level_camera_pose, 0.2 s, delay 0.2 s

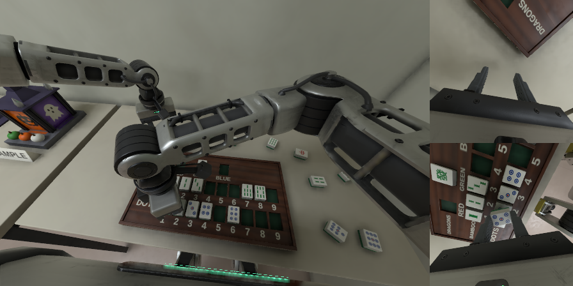R -103 370 120, 0 100 0, 38 0 -93, 39. L -187 382 378, 0 100 0, -93 0 -38, 56. Base. Head 5 50. Camera 441, 0 77 64, 100 0 0
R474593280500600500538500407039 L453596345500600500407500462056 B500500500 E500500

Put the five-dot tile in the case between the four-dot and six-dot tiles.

R474593280500600500538500407030 B491500433 E500499
